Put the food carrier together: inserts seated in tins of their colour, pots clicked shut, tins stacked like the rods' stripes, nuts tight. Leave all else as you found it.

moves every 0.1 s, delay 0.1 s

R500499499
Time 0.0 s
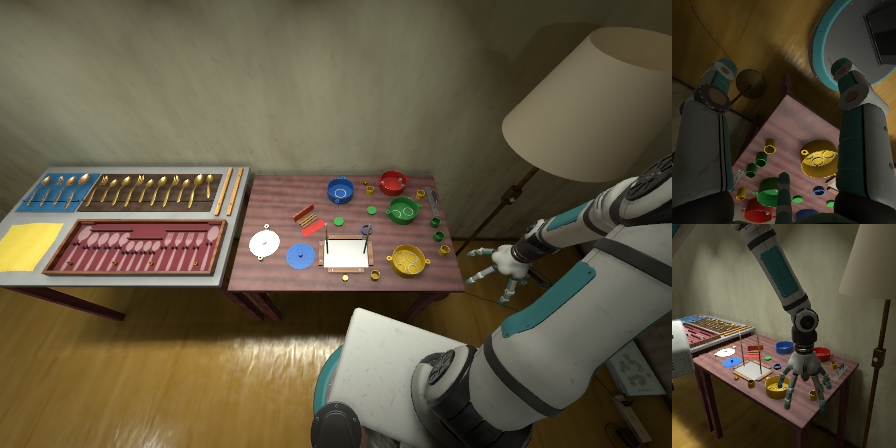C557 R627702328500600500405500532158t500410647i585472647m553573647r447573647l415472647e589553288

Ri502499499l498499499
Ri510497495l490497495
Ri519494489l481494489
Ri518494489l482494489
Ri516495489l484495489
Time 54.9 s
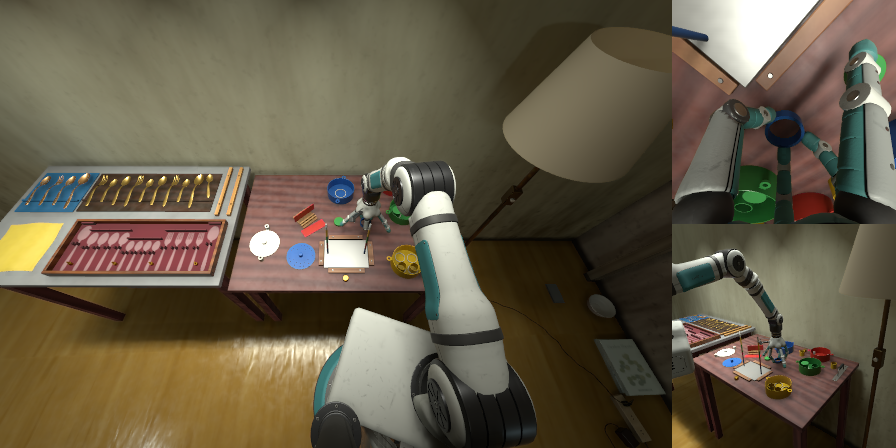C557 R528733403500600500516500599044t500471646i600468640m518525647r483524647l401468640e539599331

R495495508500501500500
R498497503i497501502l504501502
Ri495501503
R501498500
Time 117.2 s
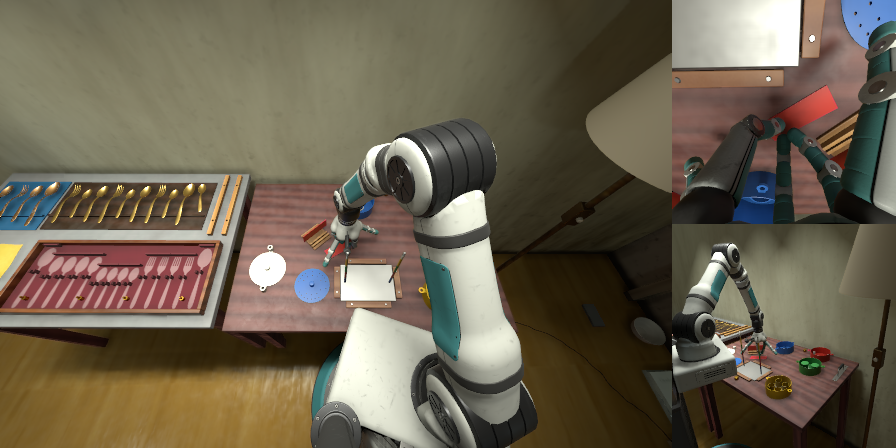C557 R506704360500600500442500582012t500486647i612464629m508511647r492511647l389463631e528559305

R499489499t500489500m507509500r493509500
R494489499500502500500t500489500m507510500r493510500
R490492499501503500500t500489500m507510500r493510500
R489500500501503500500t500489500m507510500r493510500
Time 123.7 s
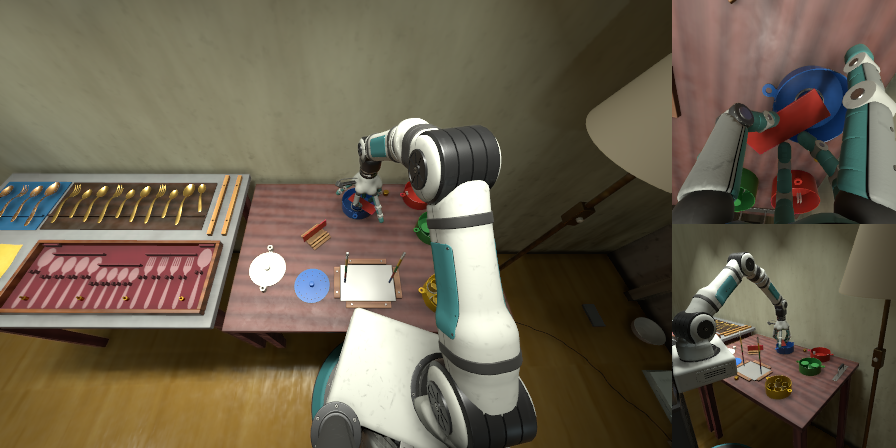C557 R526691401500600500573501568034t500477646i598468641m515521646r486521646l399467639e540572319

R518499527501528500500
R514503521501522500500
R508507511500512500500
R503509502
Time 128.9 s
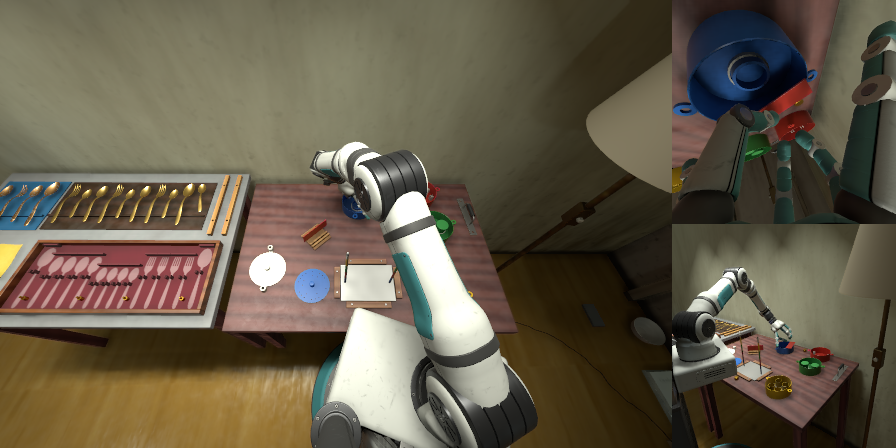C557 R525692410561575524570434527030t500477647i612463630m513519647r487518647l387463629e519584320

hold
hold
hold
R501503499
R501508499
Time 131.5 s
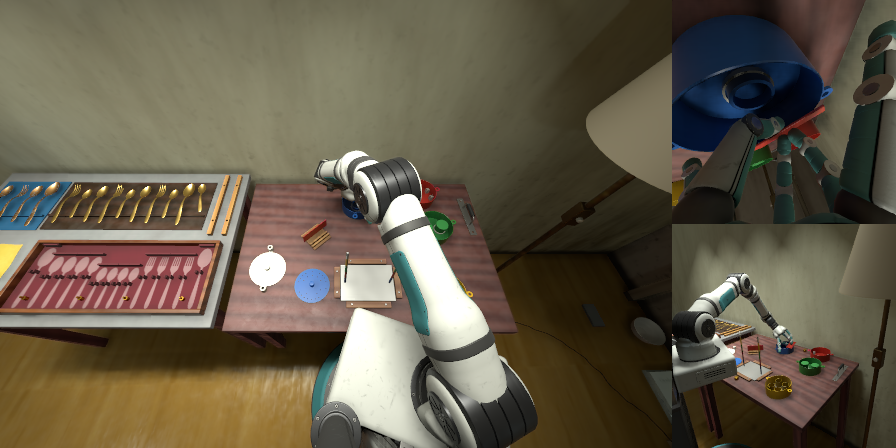C557 R528701412562575524570434527010t500487647i612463630m507511647r492511647l388463630e520590323

Rt500508495m495493495r505493495l507502506
R501499498i494502505r504494496l506502505
R501499498i494502505l506502505
R500499499i494502505l506502505
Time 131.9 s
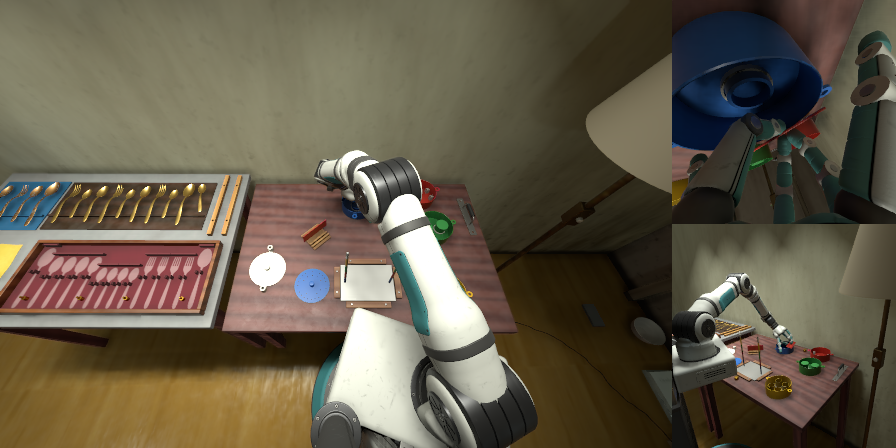C557 R528701412562575524570434527007t500490644i605466635m506510646r493510646l394466635e520590323

R500498499i494502504l506502505
R501498498i494502504
R501497498i494502504
R500496499i493502504
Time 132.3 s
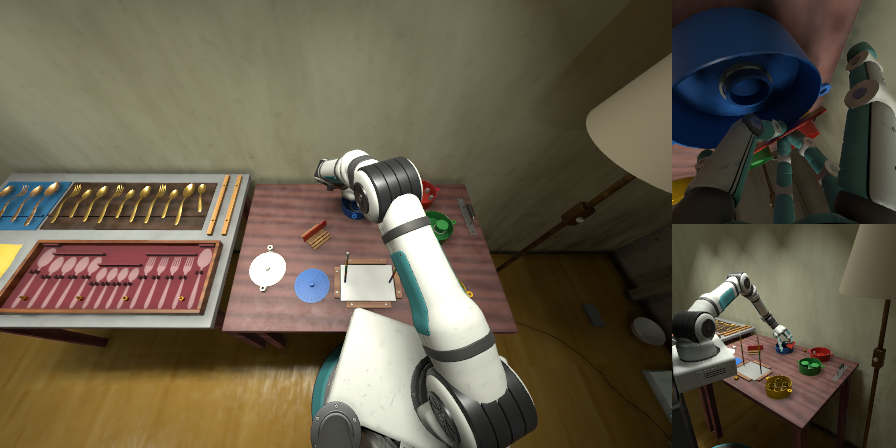C557 R528700412562575524570434527005t500491644i598468641m506509646r493509646l400467640e520589323

R500495499
R501495499
R501495499i497501502
R501495499t500502499i497501502
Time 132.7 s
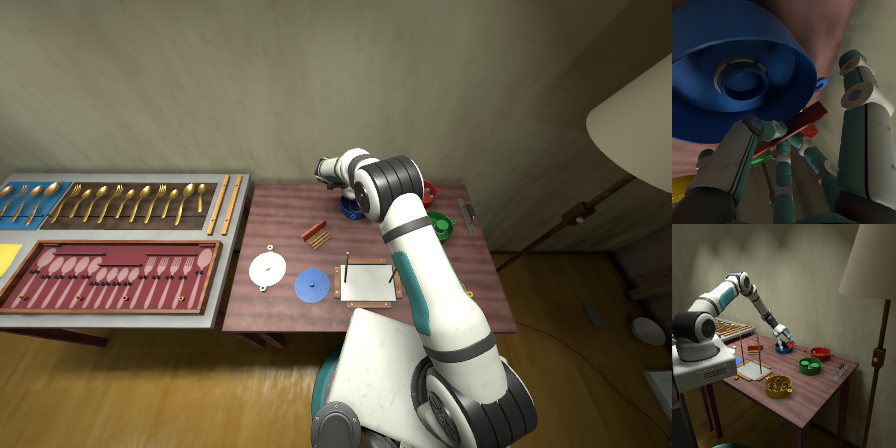C557 R528699412561575524570434527003t500492643i593470644m506508646r493508645l400468640e520588322

R500495498i497501501
R500496498i499500500
R501495499
R501494499i499500500
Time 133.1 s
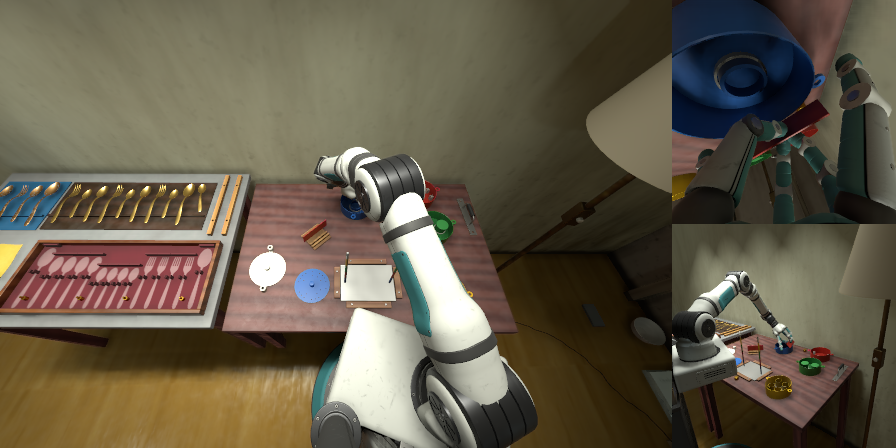C557 R528697412561575524570434527003t500492643i590470645m506508646r493508645l400468640e520587322

R501492499
R500489499
R500484499
R501481499
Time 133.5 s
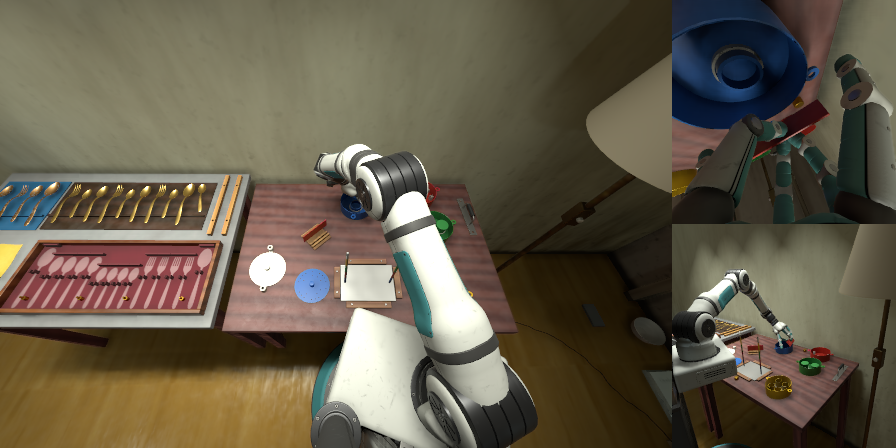C557 R528693412561575524570434527003t500492643i589471645m506508646r493508645l400468640e521584321

R501486499
hold
hold
R500494499
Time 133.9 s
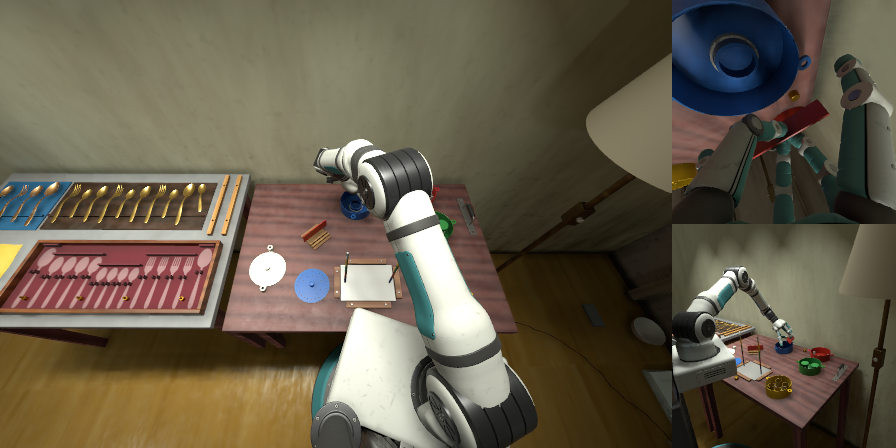C557 R528690412561575524570434527003t500492643i589471645m506508646r493508645l400468640e521582320

R501488499499500500500
R507483499497497501500
R515481499493493503500
R526486500487487505500
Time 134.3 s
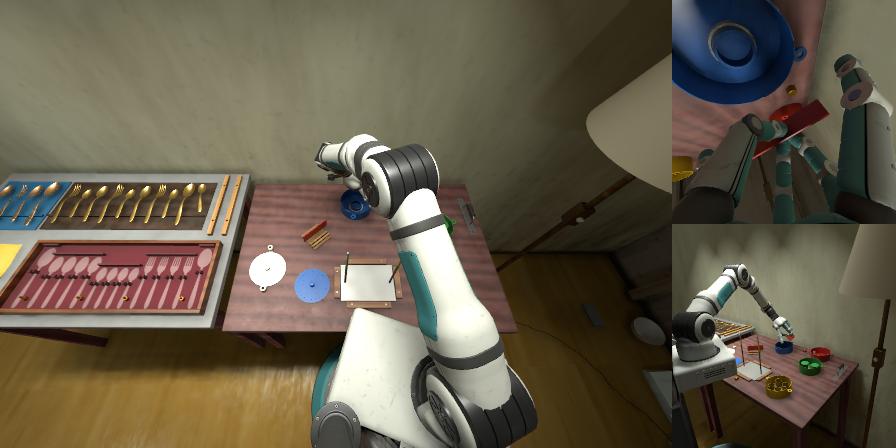C557 R531683412559578523570437535003t500492643i589471645m506508646r493508645l400468640e524577318

R536493502483481507500
R541497502482477508500
R541497502483475509500
R541498502484475509500
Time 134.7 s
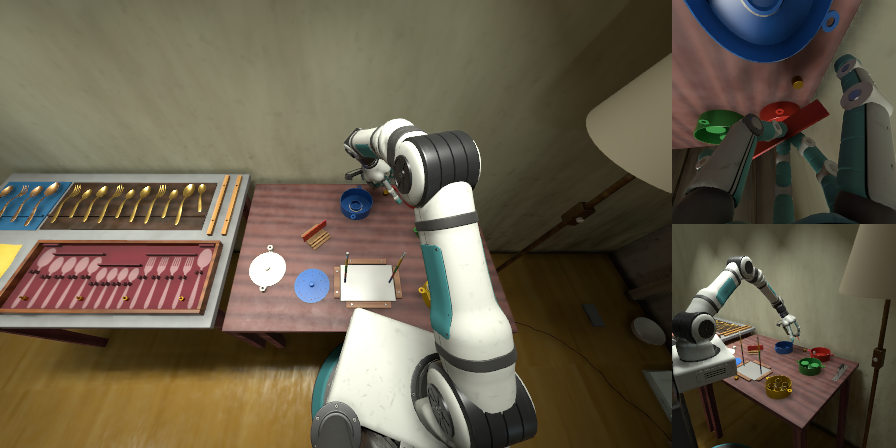C557 R547682413542589518558459570003t500492643i589471645m506508646r493508645l400468640e537570318

R540499502485475509500
R539498502487475509500
R538498502489475509500
R539498501490475510500
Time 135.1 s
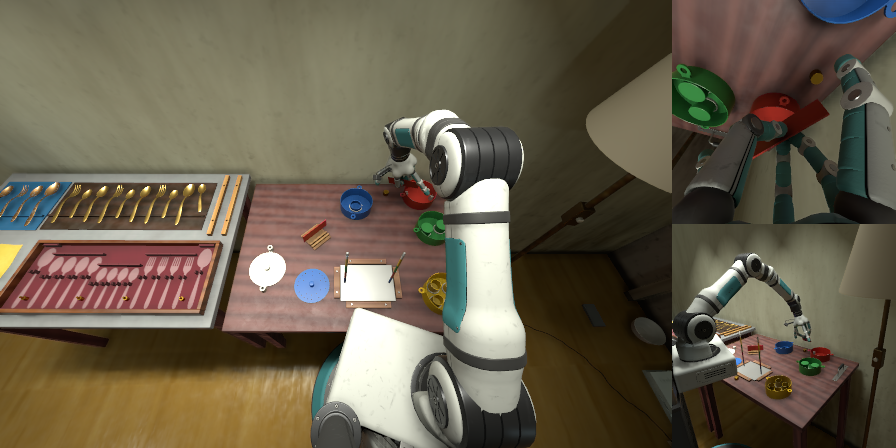C557 R564682414523597511530482594003t500492643i589471645m506508646r493508645l400468640e550570319

R539499501490474511500
R539503501492473511500
R539509502494474511500
R531517501495479509500
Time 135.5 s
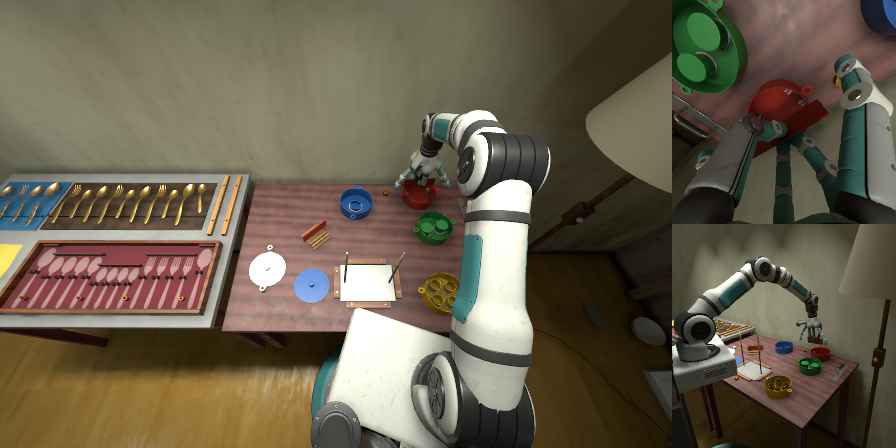C557 R580684415503600504493496600003t500492643i589471645m506508646r493508645l400468640e563577322

R519524500497486506500
R509522499499493503500
R503515499
R501507499
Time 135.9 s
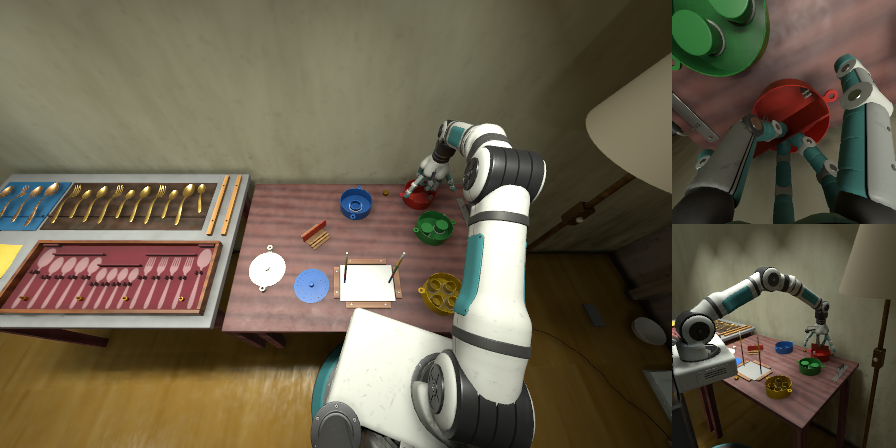C557 R585694415497600501480499598003t500492643i589471645m506508646r493508645l400468640e568585325

R500502499501500499500
hold
hold
hold
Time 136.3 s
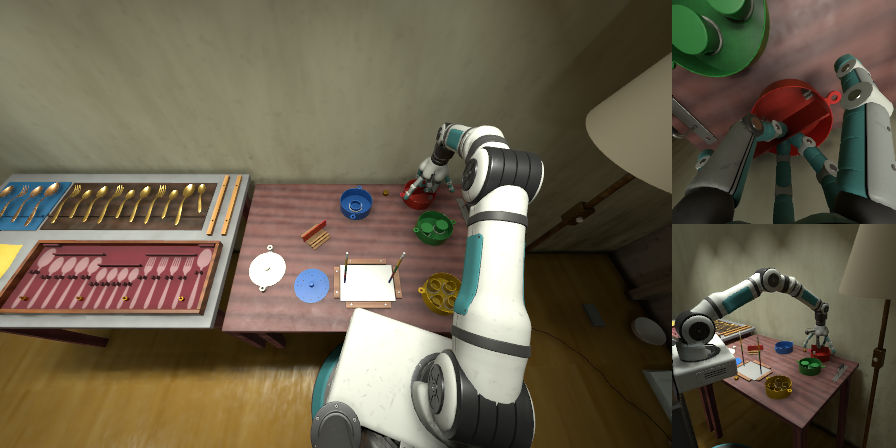C557 R585694416498600502480498598003t500492643i589471645m506508646r493508645l400468640e568585325

hold
R500501498
R500504498
R500505499501500499500
R500504499
R500504499
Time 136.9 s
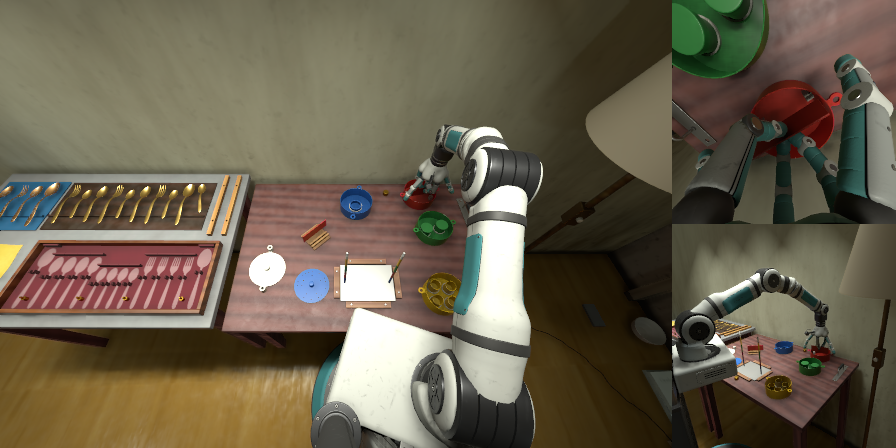C557 R585696416499600502480497598003t500492643i589471645m506508646r493508645l400468640e567586326

R500505499
R501505499
R501504499
R501504499
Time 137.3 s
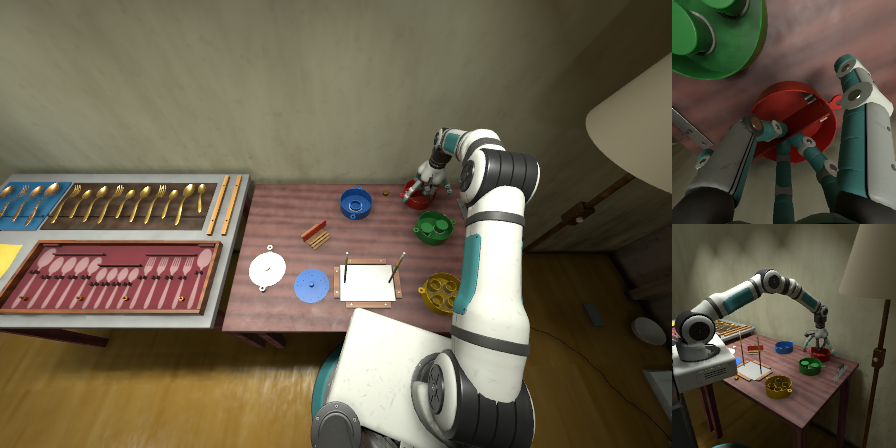C557 R585699416499600502480498598003t500492643i589471645m506508646r493508645l400468640e568587326

R500504499
R500504498
R500504498
R501504499
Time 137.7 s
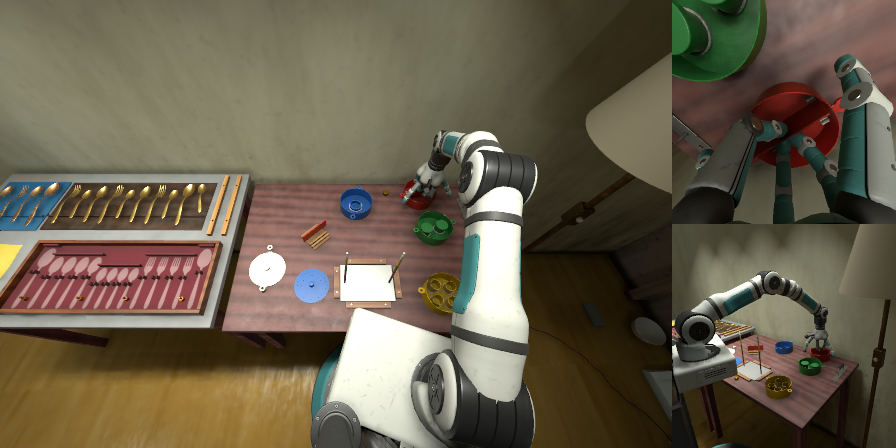C557 R585701415499600502480497598003t500492643i589471645m506508646r493508645l400468640e568588327

R501505499
R500505499
R500504499
R500503499
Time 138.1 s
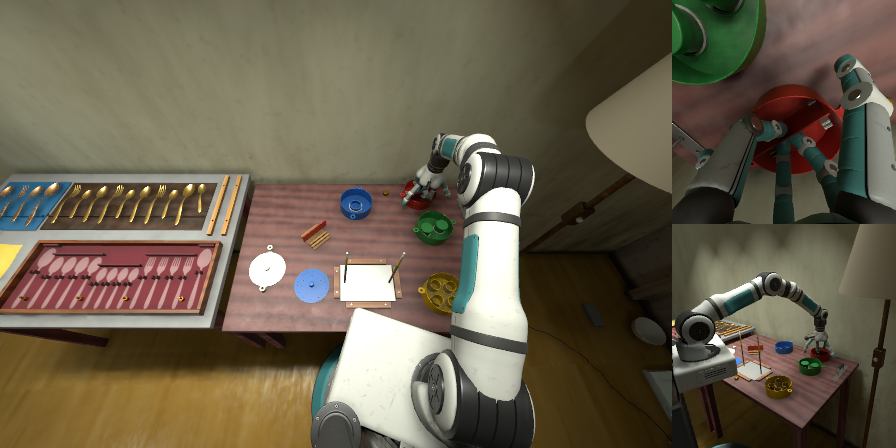C557 R585704416499600502480498598003t500492643i589471645m506508646r493508645l400468640e568590327

R501504499
R501505499
R501505499
R500504498
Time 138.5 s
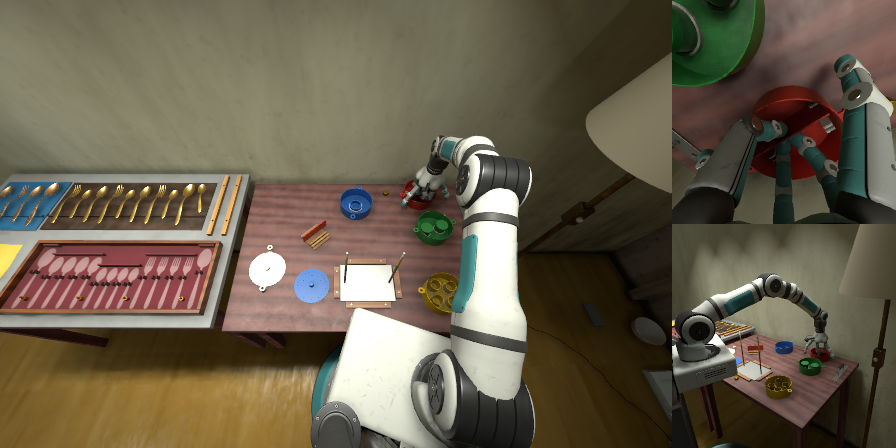C557 R585706416499600502480498598003t500492643i589471645m506508646r493508645l400468640e568592328

hold
hold
R501499499
hold
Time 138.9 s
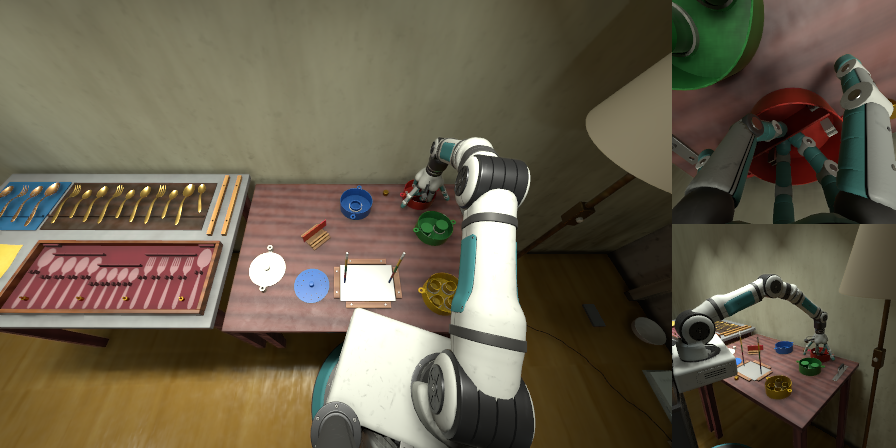C557 R585707415499600502480497598003t500492643i589471645m506508646r493508645l400468640e568592328

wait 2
Rt500501500m498498499r502498499
Rt500499500m500499500r500499500
R500497499m500501500r500501500
R500494499
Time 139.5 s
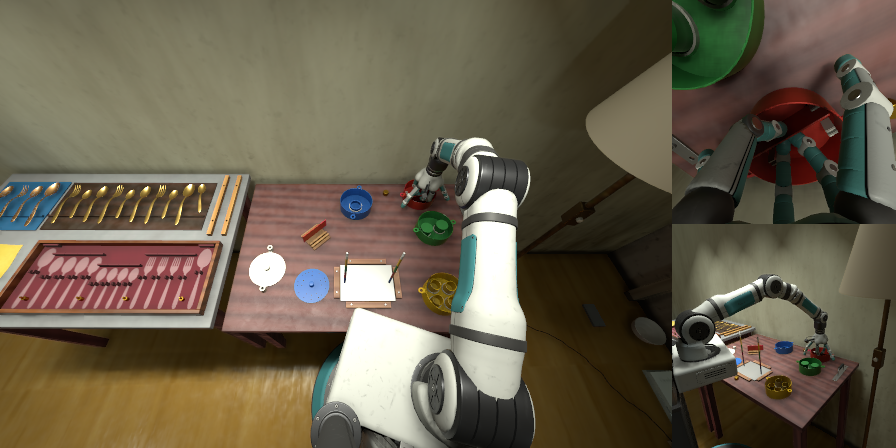C557 R585707415499600502480497598004t500492643i589471645m507509646r493509646l400468640e568592328

R500488499
R500483499
R501483499
R501486499
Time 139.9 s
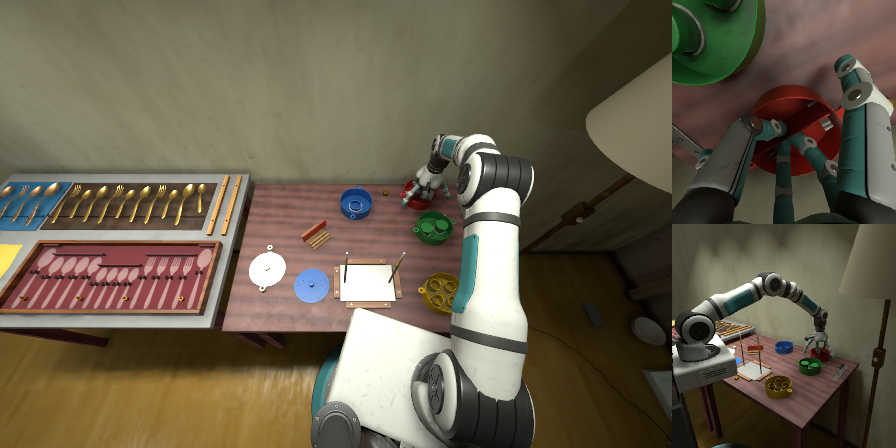C557 R585702416499600502480497598006t500491643i589471645m507509646r492509646l400468640e568588327

R501492499
R500496499
hold
hold
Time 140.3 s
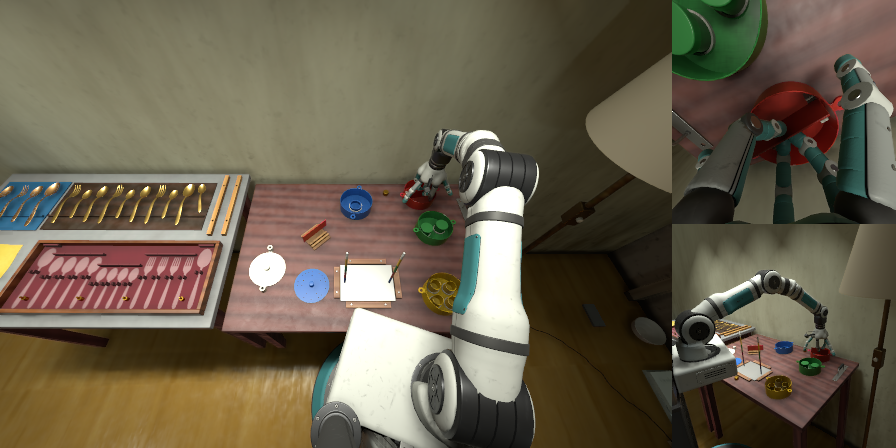C557 R585699416499600502480497598006t500491643i589471645m507509646r492509646l400468640e567587326

hold
Rt500495504i519494488m500500501r500501501l492497493
Rt500498504i524493484m498497501r502498501l487496489
Rt500500503
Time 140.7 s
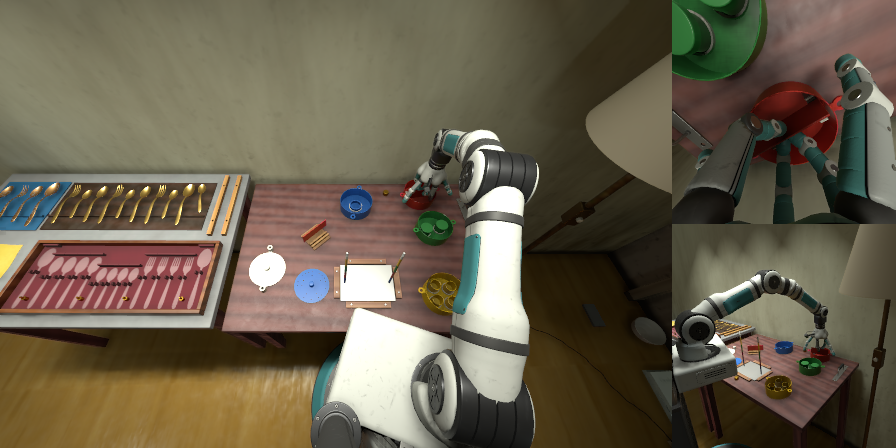C557 R585699416499600502480497598008t500489645i597468640m507510647r492510646l397467638e567587326

Rt500504500i510497492m496495500r504496500
Rt500506500m495494501r505495501
Rt500505500r505494502
Rt500501499m495496499r505495500
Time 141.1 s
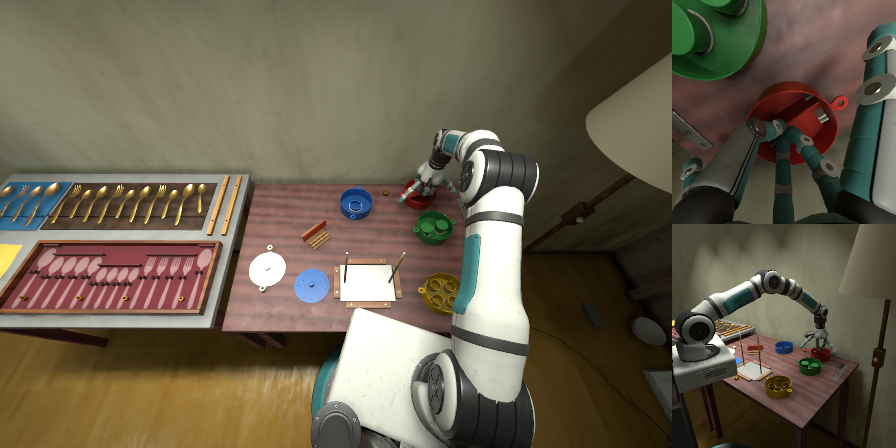C557 R585699416499600502480497598001t500493647i612464630m506506650r493507649l388464630e567587326

Rt500505497i498500502m493493496r507493496l502500502
Rt500507496i494502505m492492495r508493495l506502505
Rt500505498m494495497r506496497
Ri494502505l505502504
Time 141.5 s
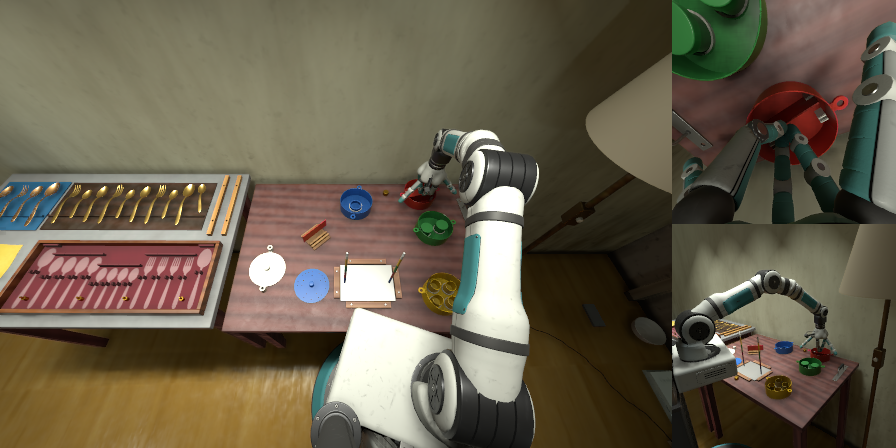C557 R585699416499600502480497598000t500493647i609464632m506504650r494504650l391464632e567587326

Ri494502504l506502504
Ri495502504
Rl504501503
Rr505496497
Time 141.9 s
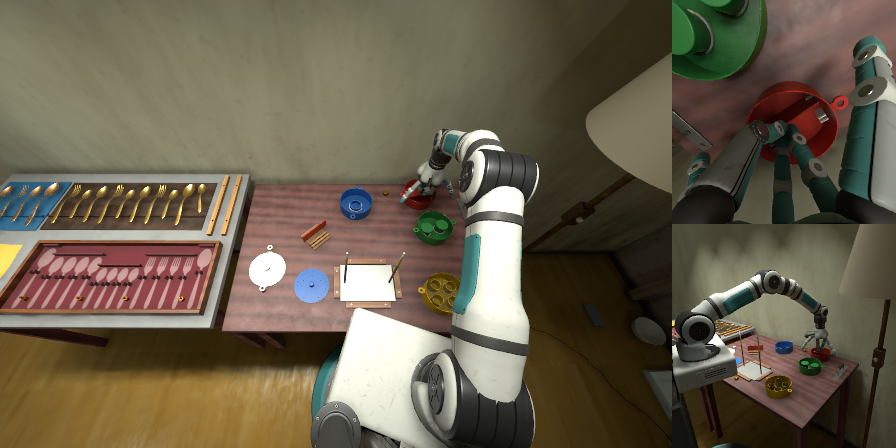C557 R585699416499600502480497598000t500493647i603467637m506504650r494504650l397467637e567587326

hold
Rm495496497
hold
R501495499t500501498i502499499m497499498r503499498l498500499
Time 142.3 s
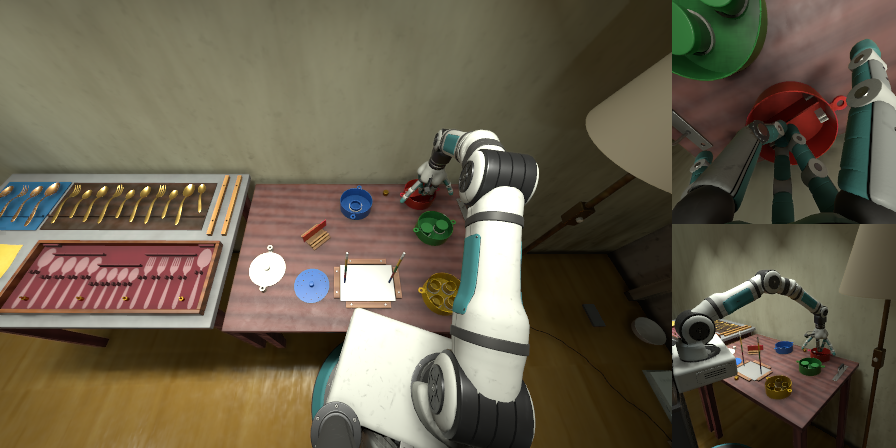C557 R585699416499600502480497598000t500493647i602467638m506503650r493504650l398467638e567587326

R500490498500501501500t500493499i507498495m503507500r498507499l493498495
R493485494500505501500t500486500i510497492m507513498r497508496l490497492
R483484489500510500500t500487500i507497494m508514498r493514499l491497493
R471487483500516500500t500492500i505498495m509515500r493511499
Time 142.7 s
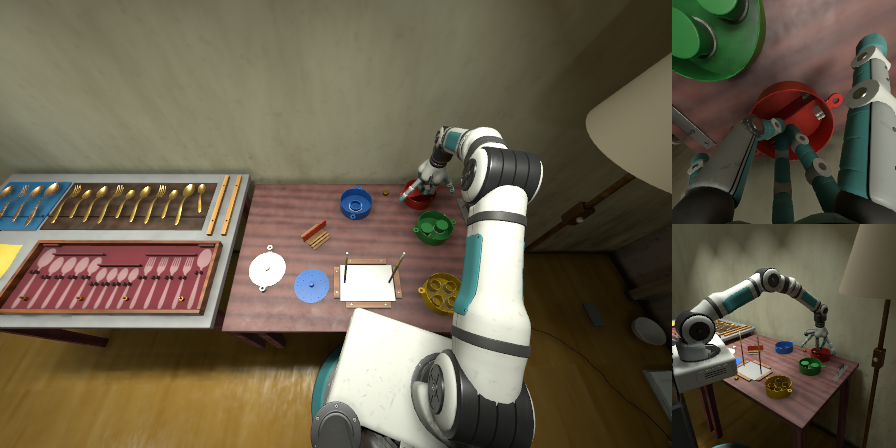C557 R582695414498600502486497599010t500483647i609465633m508508648r492508647l391465633e565581324

R461493478499522500500m504507499r496507500
R456497475499525500500
R454499473499526501500i504499497
R454499473499527501500i503499498m499500499l498499498
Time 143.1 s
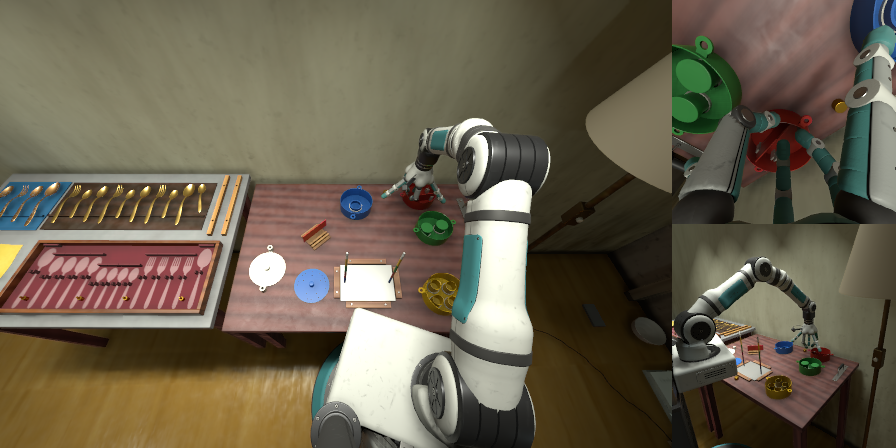C557 R565693405499600502520498598027t500478647i610464632m513517647r487517647l389464631e557570319

R454498473499527501500i503499497
R453498473499526501500
R453499473499525500500
R453499473499522500500
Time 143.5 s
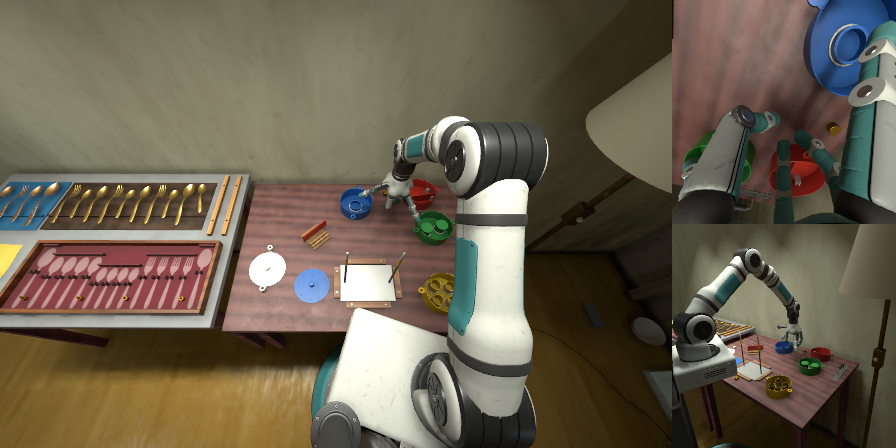C557 R544692393499600501557499582027t500478647i612464630m513517646r487517647l387463629e547563313

R454499474500518501500
R454499474500513501500
R453498473499508501500
R453499474500504500500
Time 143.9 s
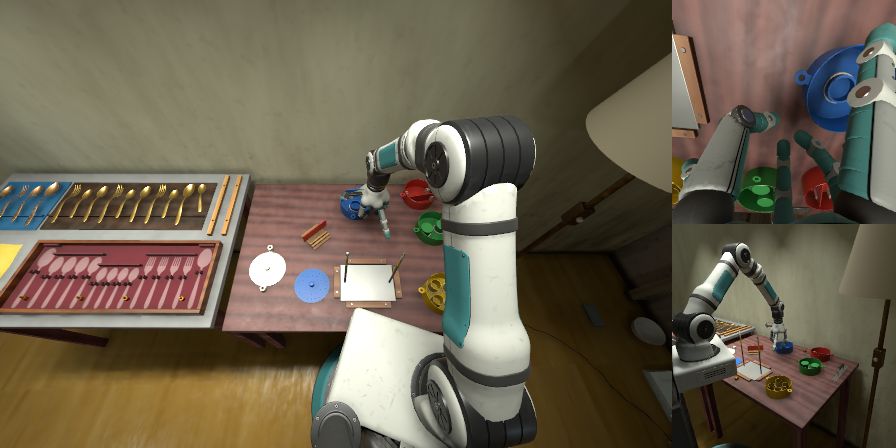C557 R523692381500600501575500566027t500478647i611464631m513517646r487517647l387463629e537559308

R453499474500501500500
R454499473499499501500
R454498473500497501500
R455499471500495500500
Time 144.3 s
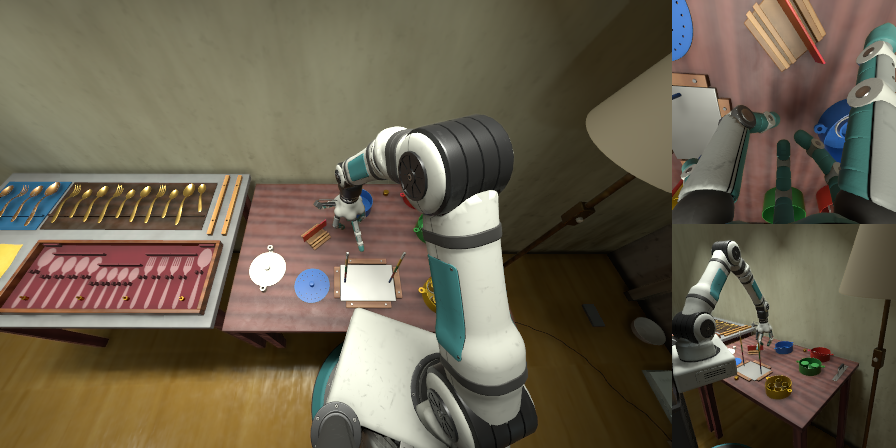C557 R502692370500600501576500565027t500478647i611464631m513517646r487517647l387463629e527556302

R457499468500493500500
R463499462499491501500
R469498457499488501500
R477499452500484500500
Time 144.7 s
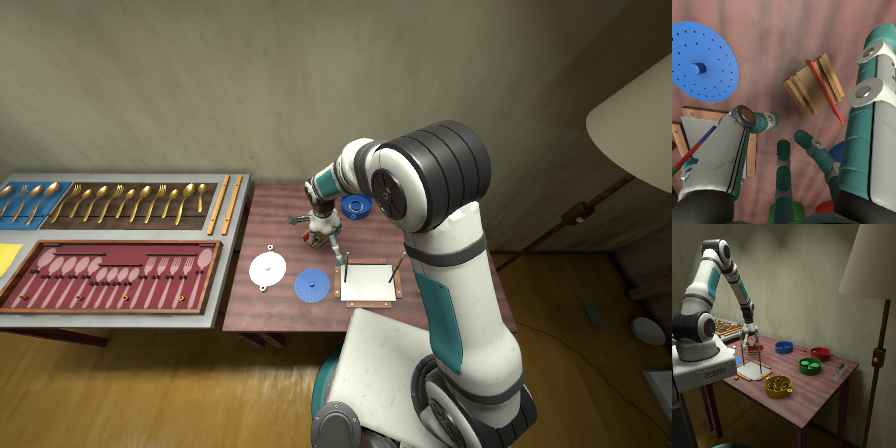C557 R484692354500600500568500574027t500478647i611464631m513517646r487517647l387463629e520553294

R485500449500481500500
R491502448500480501500
R495507450499480501500
R497516462499485500500
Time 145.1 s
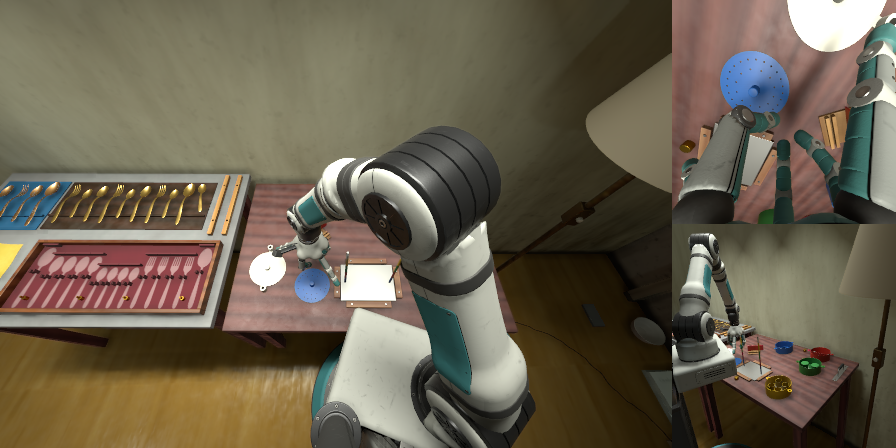C557 R477693332500600501543499590027t500478647i611464631m513517646r487517647l387463629e517549285

R498524477499491500500
R500522489
R501515497500499500500
R501507499
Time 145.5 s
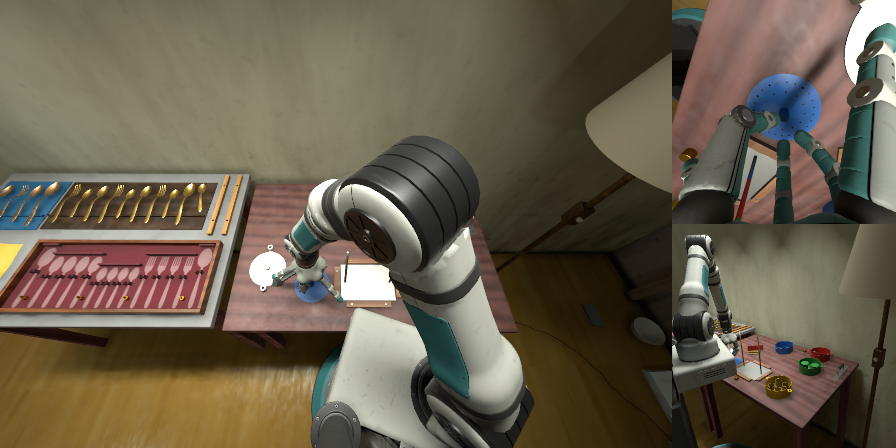C557 R477703323500600500532500595027t500478647i611464631m513517646r487517647l387463629e513552287

hold
hold
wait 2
R501502500
R501506500
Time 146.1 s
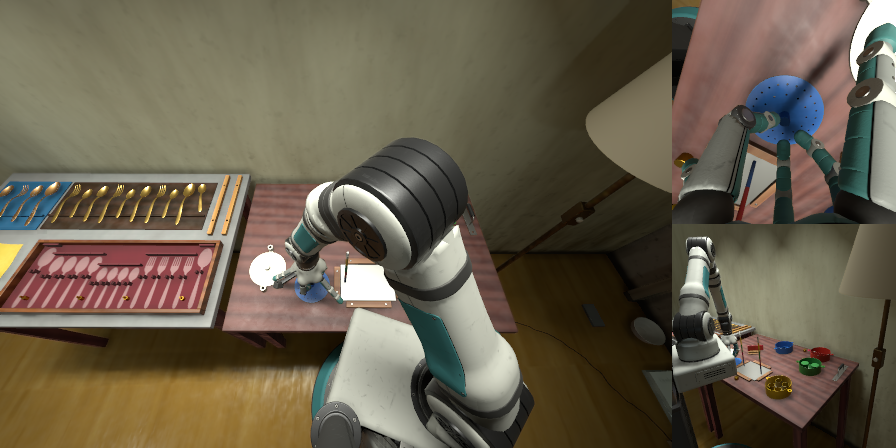C557 R477704324500600500532500595027t500478647i611464631m513517646r487517647l387463629e512553287

R500511500
R500514500
R501512499
R501508499
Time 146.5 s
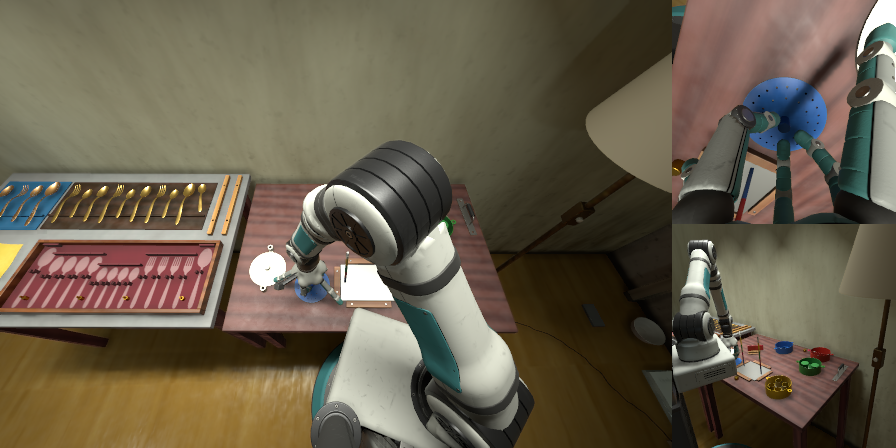C557 R477709324500600500532500595027t500478647i611464631m513517646r487517647l387463629e509556290

hold
hold
R500499500
hold
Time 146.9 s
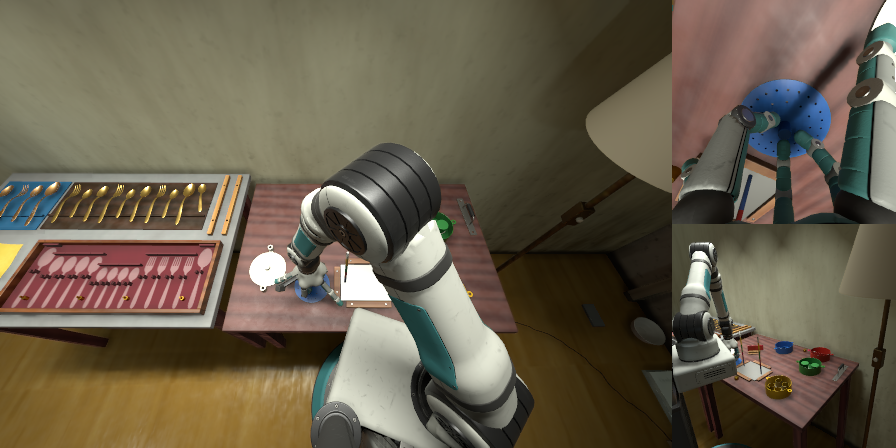C557 R477711324500600500532500595027t500478647i611464631m513517646r487517647l387463629e509557291

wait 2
Rt500503500m498498500r503497500
R501500499t500505500m497496500r504496500
Rt500505500r504496500
Rt500505500m497496500r504495500
Rt500505500m497496500r503495500
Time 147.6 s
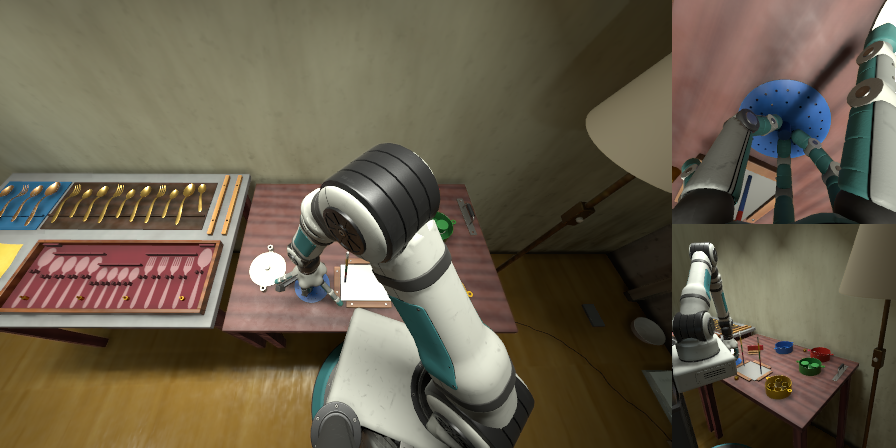C557 R477711324500600500532500595017t500484647i611464631m510514647r491513647l387463629e509557291

Rt500505500m497496500r503495499
Rt500501499m499499499r501498498
Rt500504497i500500499m498497498r503496497l502501501
Rt500508495i498501502m496495496r505494495l504502504
Rt500509495i494502505m496494496r506493496l506502505
